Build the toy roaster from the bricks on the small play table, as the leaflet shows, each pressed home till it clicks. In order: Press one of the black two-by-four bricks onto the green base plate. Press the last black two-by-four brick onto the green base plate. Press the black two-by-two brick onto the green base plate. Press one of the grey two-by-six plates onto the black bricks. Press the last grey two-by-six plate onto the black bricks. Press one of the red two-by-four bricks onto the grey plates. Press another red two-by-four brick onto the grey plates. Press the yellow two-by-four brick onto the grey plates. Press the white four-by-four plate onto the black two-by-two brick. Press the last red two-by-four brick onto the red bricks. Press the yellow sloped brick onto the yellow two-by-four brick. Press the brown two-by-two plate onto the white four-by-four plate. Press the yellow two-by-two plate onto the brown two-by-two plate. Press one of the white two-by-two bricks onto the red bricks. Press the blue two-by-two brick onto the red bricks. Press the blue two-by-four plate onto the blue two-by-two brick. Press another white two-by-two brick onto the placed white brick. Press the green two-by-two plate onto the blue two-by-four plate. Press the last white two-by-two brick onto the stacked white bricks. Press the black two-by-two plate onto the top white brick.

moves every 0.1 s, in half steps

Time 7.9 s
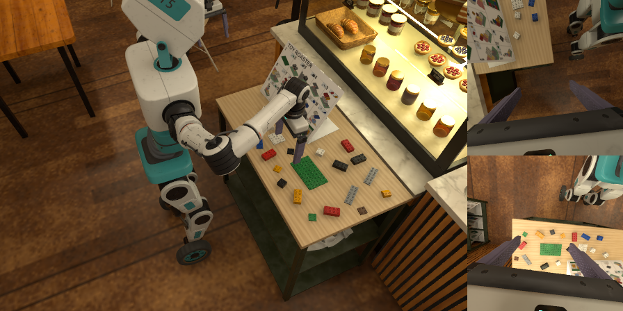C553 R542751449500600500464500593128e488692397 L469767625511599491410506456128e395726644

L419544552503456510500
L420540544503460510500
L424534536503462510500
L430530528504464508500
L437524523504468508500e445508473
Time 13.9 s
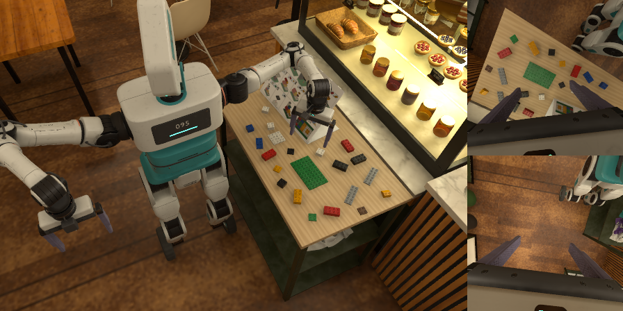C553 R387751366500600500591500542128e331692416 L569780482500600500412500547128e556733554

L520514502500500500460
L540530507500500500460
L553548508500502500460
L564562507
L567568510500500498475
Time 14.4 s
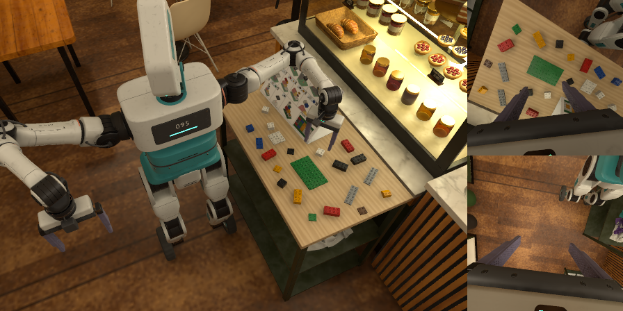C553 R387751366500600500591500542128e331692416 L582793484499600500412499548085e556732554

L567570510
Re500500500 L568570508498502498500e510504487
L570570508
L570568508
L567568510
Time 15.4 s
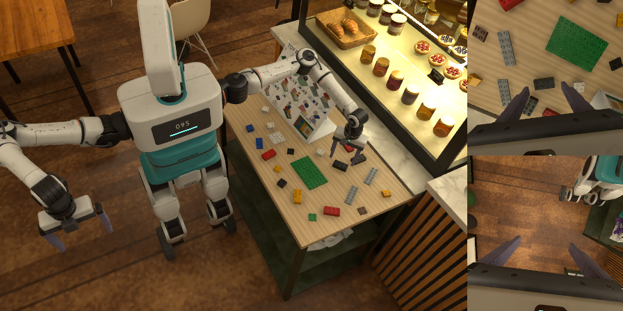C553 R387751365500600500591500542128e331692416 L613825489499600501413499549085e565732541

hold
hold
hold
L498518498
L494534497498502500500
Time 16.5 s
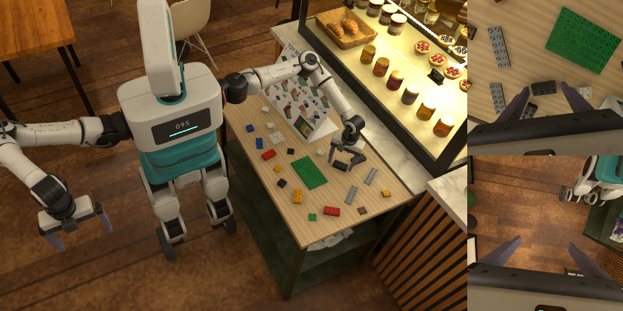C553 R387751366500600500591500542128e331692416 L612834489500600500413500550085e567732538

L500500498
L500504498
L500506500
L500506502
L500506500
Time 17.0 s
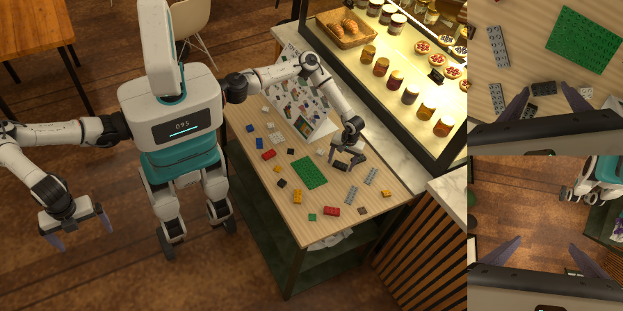C553 R387751366500600500591500542128e331692416 L612836489500600499413500550085e567732537

L500506500
L500506500
L498504500
L498504500
L500506500
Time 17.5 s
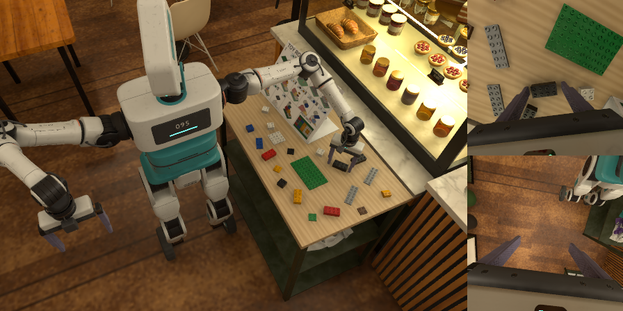C553 R387751366500600500591500542128e331692416 L612837489500600499413500550085e567732537

L500506500
L500506500
L500506500
L500506500
L500508500
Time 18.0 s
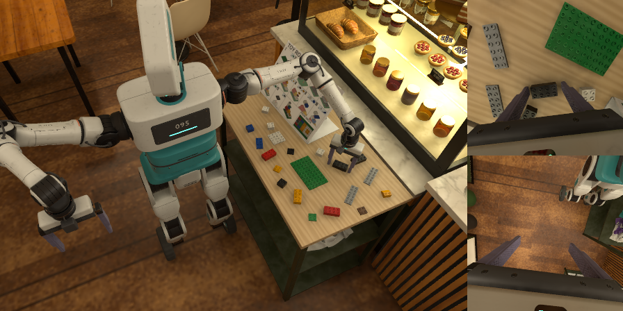C553 R386751366500600500591500542128e331692416 L612838489500600500413500550085e568733536

L500500500
hold
hold
hold
hold
hold
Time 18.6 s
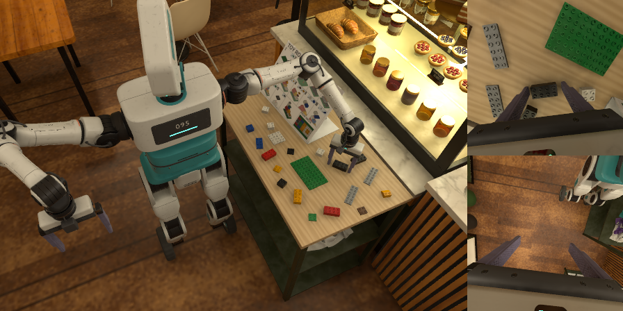C553 R387751366500600500591500542128e331692416 L612838489500600500413500550085e568733536

L500492502
L500486502502498500460
L500488500500498500460
L500496498500500500460
hold
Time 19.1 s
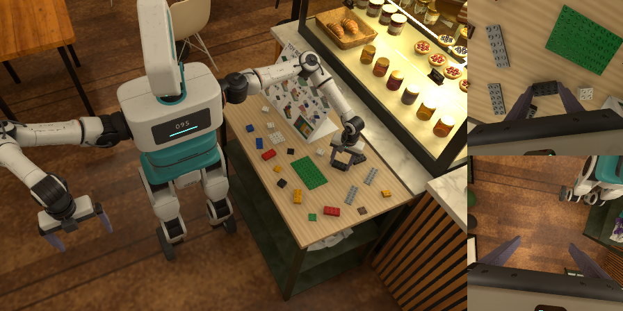C553 R387751366500600500591500542128e331692416 L612836489500600500413500550063e567732537

L502500500500500500460
L502500502500500500490
L500500502500500500490
L498500500500500500490
hold
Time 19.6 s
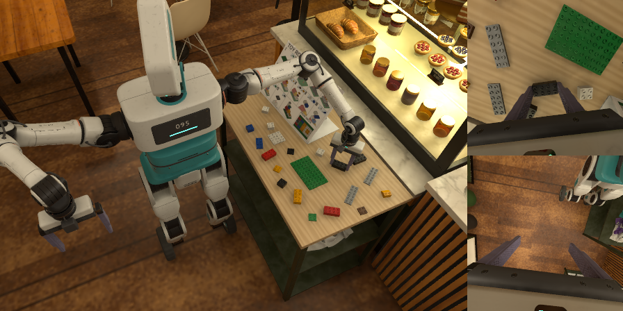C553 R387751366500600500591500542128e331692416 L612836489500600500413500550063e567732537

hold
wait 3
L502474500
L496452500500498500500
L474458501500480500500
L450474500500460500500
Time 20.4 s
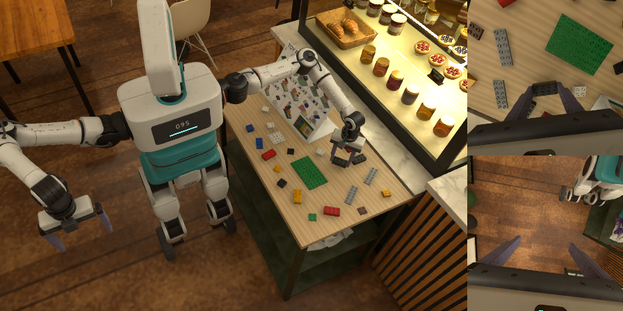C553 R387751366500600500591500542128e331692416 L611829489500600500412500547063e565731542

L438488499500454500500
L432498500500452502500
L432504500500452502500
L432504500500452502500e485502524
L432504500500452502500
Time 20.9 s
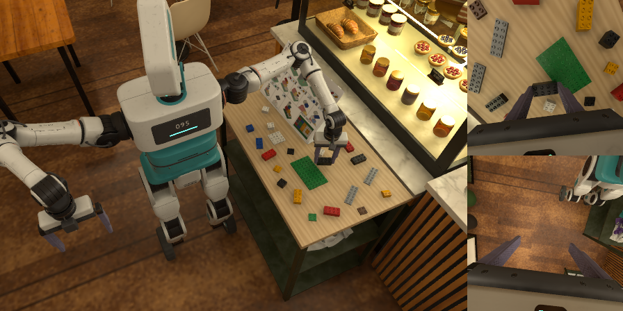C553 R387751366500600500591500542128e331692416 L591827489500600500400500499063e559730550

L432506500500452500500
L436506501500454500500
L443506501500460502500
L458510501500468502500
L472510501500478502500
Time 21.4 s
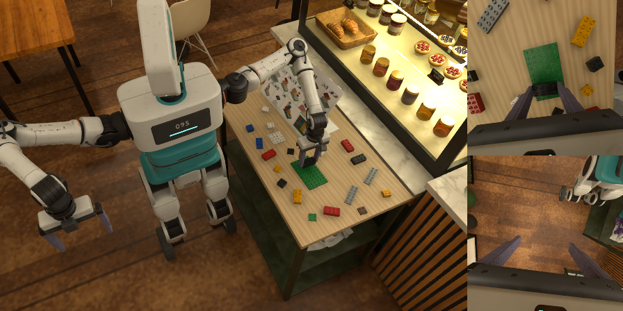C553 R386751366500600500591500542128e331692416 L575829489500600500408500460063e557729554

L486506500500488502500
hold
L500500500500500500500
hold
L500502500
L497506506
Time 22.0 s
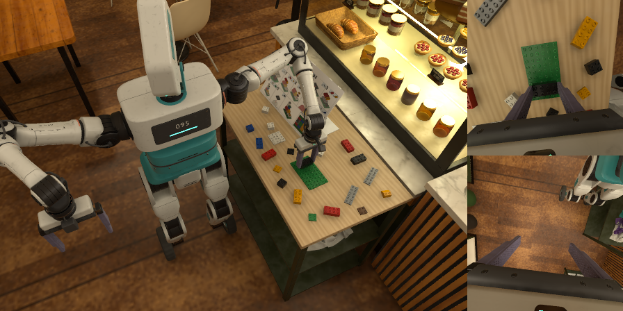C553 R387751366500600500591500542128e331692416 L573830489500600500410500456063e557728554

L495510509
L495512507
L498510502
L500506500
hold
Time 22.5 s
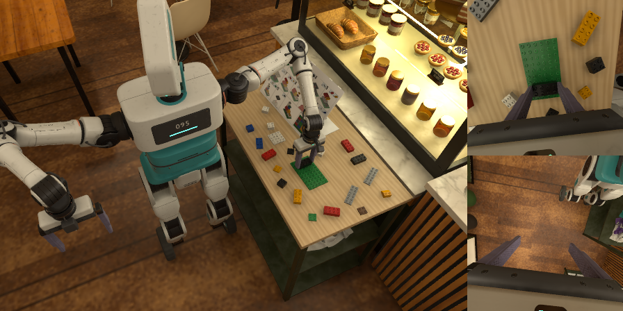C553 R387751366500600500591500542128e331692416 L573833490500600500410500456063e556728554

hold
hold
L500500500500502498500
hold
L500504500500500500500
L500508500
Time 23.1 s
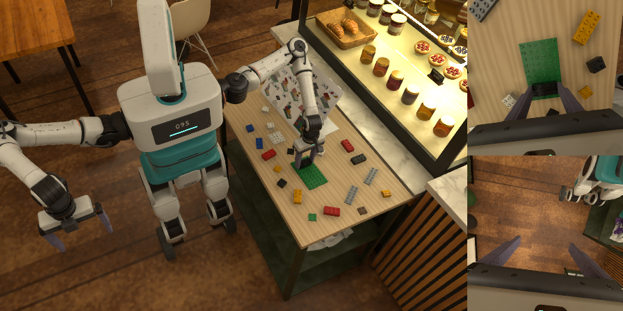C553 R387751366500600500591500542128e331692416 L573833490501600500410501456063e557728554

L500514500
L500522500
L500528500
L500534500
hold
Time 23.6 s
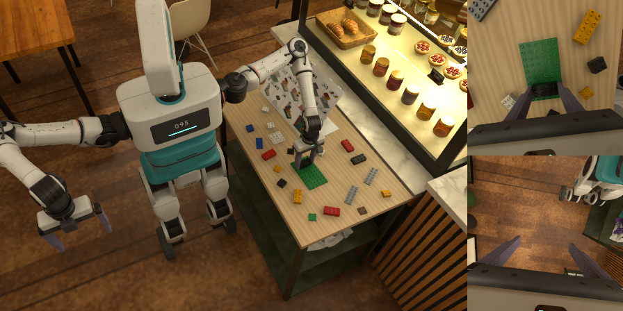C553 R386751366500600500591500542128e331692416 L573834490501600500410501456064e557728553

hold
L500528502
hold
L500524500e507510493
L500512500
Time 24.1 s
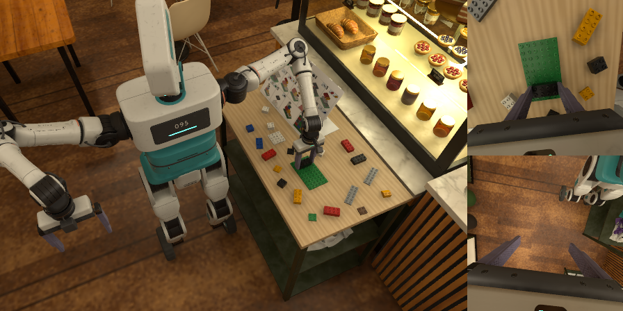C553 R386751366500600500591500542128e331692416 L573834490501600500410501456063e557729553

L500502500500500502513
L500500500
L500498500
hold
hold
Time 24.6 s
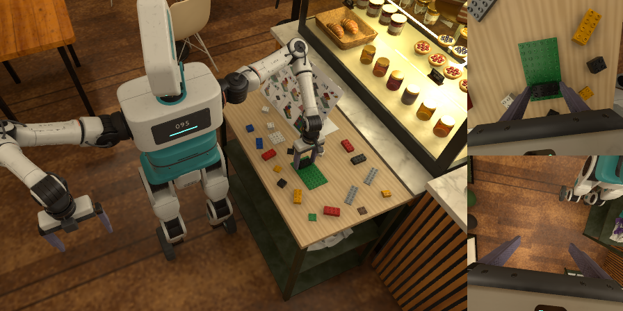C553 R387751366500600500591500542128e331692416 L573834490500600500410500456076e557729553

hold
L500498500
L500478500
L500460500
L497472506
L495492509
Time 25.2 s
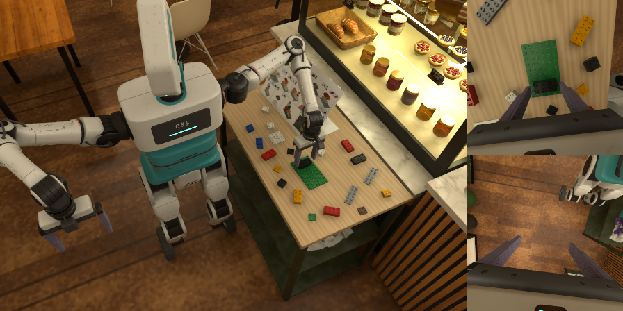C553 R386751366500600500591500542128e331692416 L572828491500600500410500456076e554728556

hold
L500500502
L500500502502500500460
L500500502500500500460
L500502500500500500460
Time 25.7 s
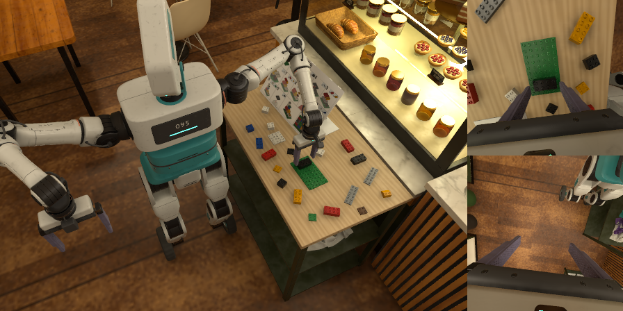C553 R387751366500600500591500542128e331692416 L572828492500600500410500456071e554728557

L500502500500500500460
L500500500500500500460
L500500500500500500464
L500500500
hold
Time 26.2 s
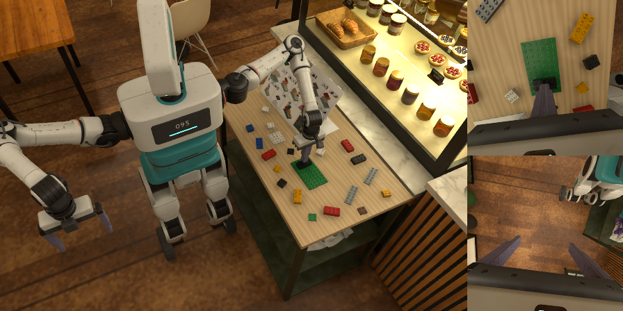C553 R387751366500600500591500542128e331692416 L572828492500600500410500456000e554728557

hold
L500506500
L500512500
L500518500
L500520500
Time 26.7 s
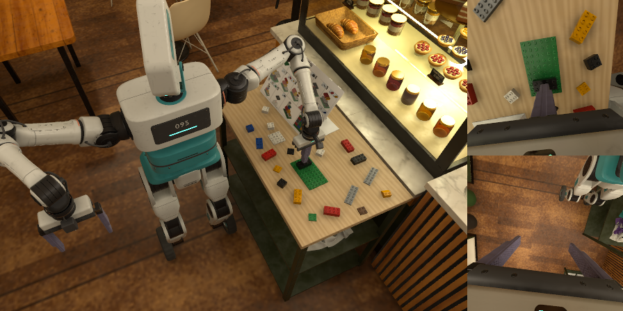C553 R386751366500600500591500542128e331692416 L572829492501600500410500456000e554728556

L500528500
L500534500
L500536500
hold
hold
L500516500e500508502
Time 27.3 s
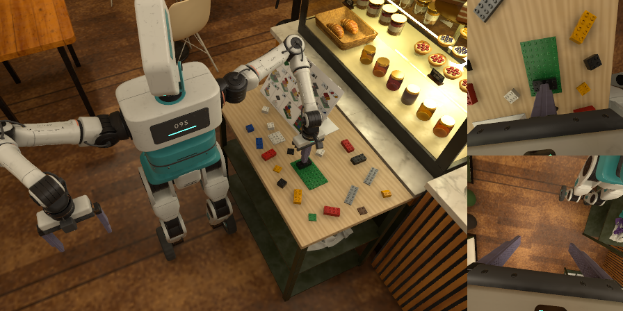C553 R386751366500600500591500542128e331692416 L572829492501600500410501456000e555727556

L500498500
L500496500
L498496500
hold
hold
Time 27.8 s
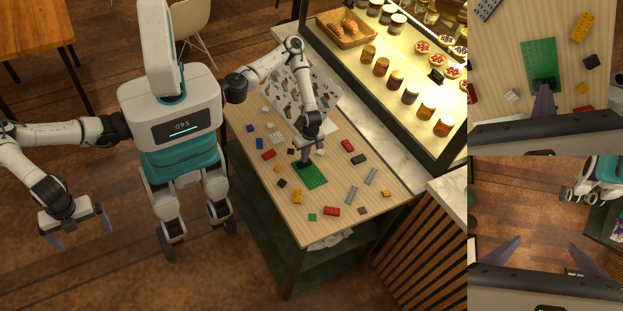C553 R386751366500600500591500542128e331692416 L572829492500600500410500456000e554728557

L502500500500500500540
L502500500500500500540
L500500500500500500540
L500500500500500500540
L500500500500500500540
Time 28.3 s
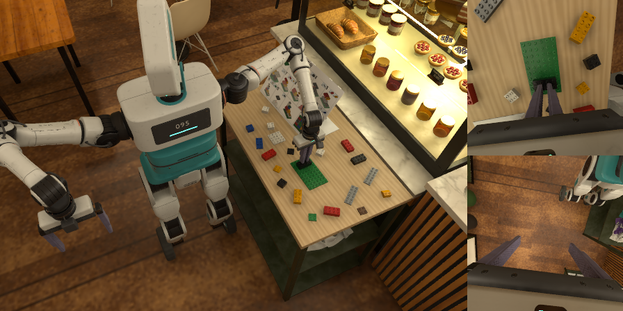C553 R387751366500600500591500542128e331692416 L572829492500600500410500456023e554728557

L500500500500500500540
L500500500500500500539
hold
hold
hold
L500502498
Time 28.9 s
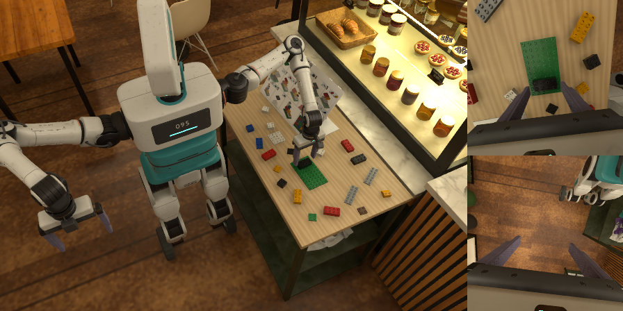C553 R387751366500600500591500542128e331692416 L572829492500600500410500456080e554728557

L503504492500498500500
L505508489500496500500
L503514492
L500518498
L500516500
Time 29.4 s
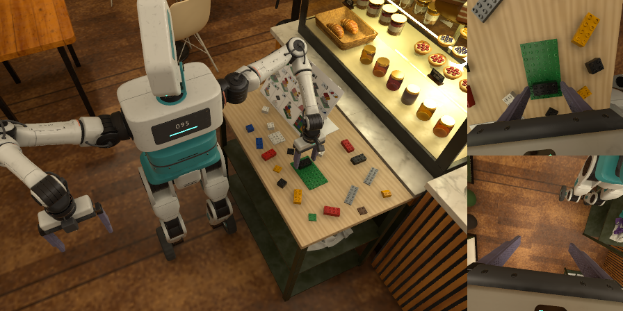C553 R387751366500600500591500542128e331692416 L573832490500600500411500455080e556729554

L500510500
hold
L500502500
L500502500500500500460
L500500500500500500460
L500500500500500500460
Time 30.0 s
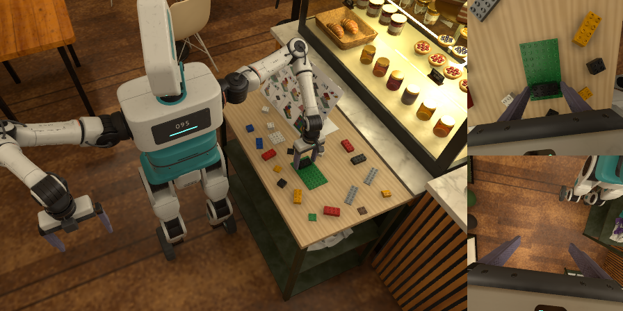C553 R387751366500600500591500542128e331692416 L573833490500600500411500455080e557729554

hold
L500500500500500500460
L500500500500500500460
L500500500500500500490
L500496500500500500490
L500494502500500500490
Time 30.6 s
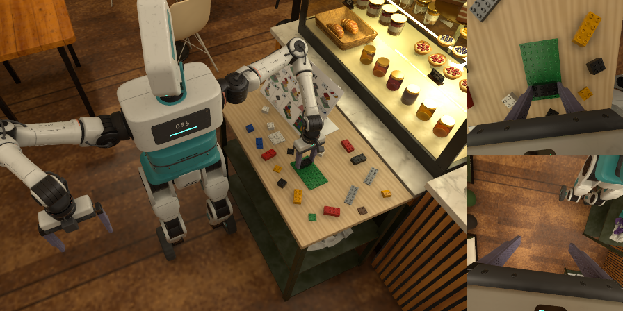C553 R387751366500600500591500542128e331692416 L573833490500600500411500455063e556729554

L497498506500502500500
L497500510
L497500508
hold
hold
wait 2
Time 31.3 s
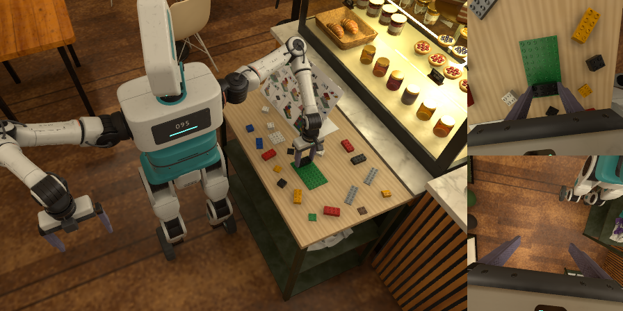C553 R387751366500600500591500542128e331692416 L572832492500600500410500456063e555728555

L500502500
L500504500500502500500
L500506500
L500510500
L500514500
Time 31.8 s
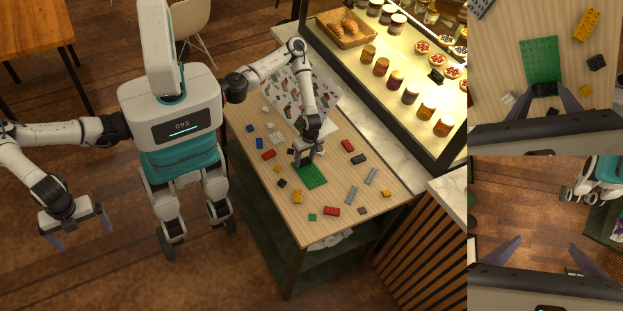C553 R386751366500600500591500542128e331692416 L572833492500600500410500456063e556728554

L500520502
L500526502
L500528502
hold
L500526502
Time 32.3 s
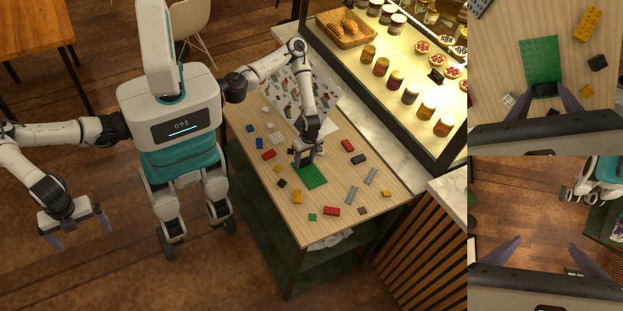C553 R386751366500600500591500542128e331692416 L572835491501600500410501457063e557728554

hold
hold
L500512502
L500502502500500502513
L500500500
L500500500
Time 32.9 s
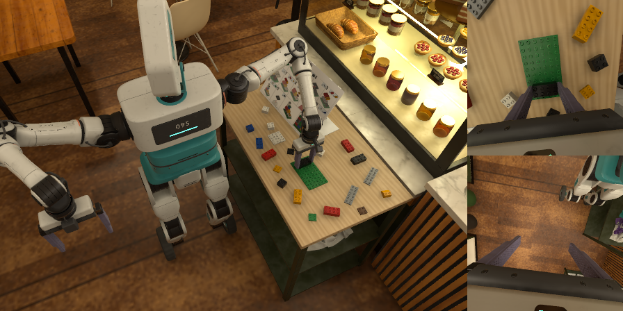C553 R387751366500600500591500542128e331692416 L572835491501600500410500457063e556728554

hold
hold
hold
L500496500e498508502
L500480500
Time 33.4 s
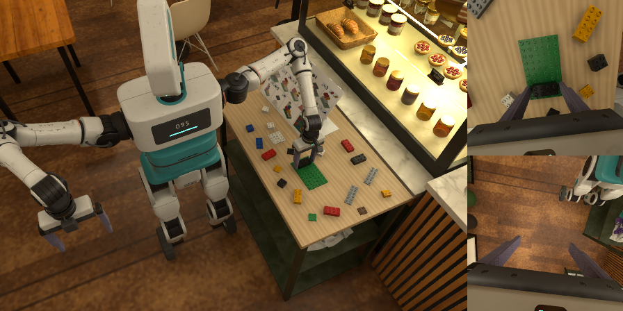C553 R387751366500600500591500542128e331692416 L572834492500600500410500457076e556729554

L508462501500500500508
L544462503
L584472504
L602486506500502500500
L608494506500504500500e525514473
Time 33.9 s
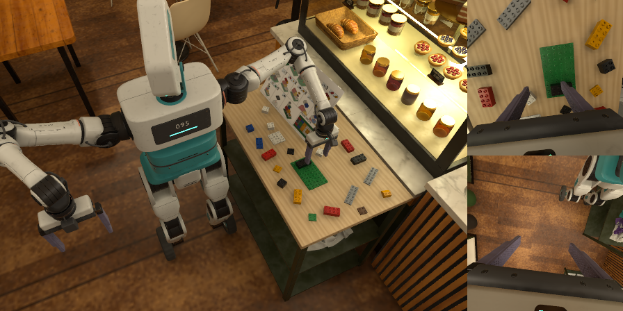C553 R387751366500600500591500542128e331692416 L588826493500600500410500457084e556729554

L610496509
L610498509500502498500
L608500510
L608500509500502498500
L604500510
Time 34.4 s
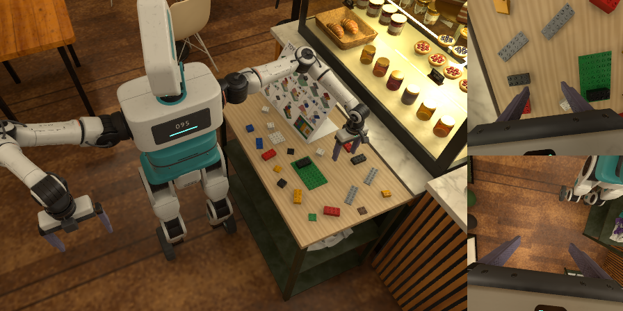C553 R387751366500600500591500542128e331692416 L615826495499600500409499459084e565731541

L594500509500502498500
L572504506
L548508506502502496500
L524508505
hold
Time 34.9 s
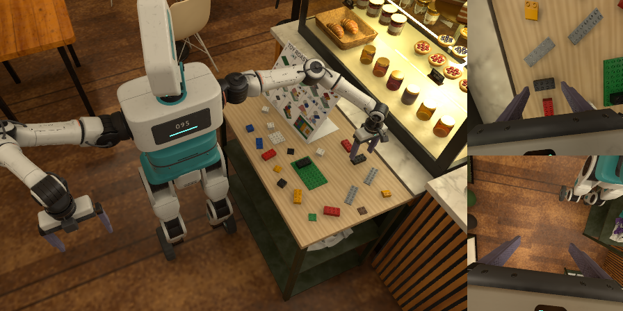C553 R387751365500600500591500542128e331692416 L635826497499600500408499461084e571734527

L502500500
hold
L500504500
L500518500500498500500
L500532502
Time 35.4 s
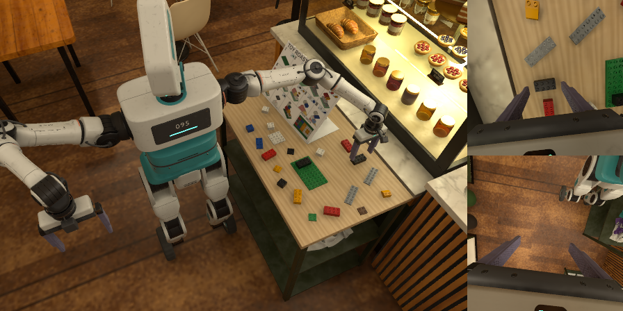C553 R387751366500600500591500542128e331692416 L635827497500600500408500460084e571734527

L500536502
L502532500
L500522500
L500514502
L500508500
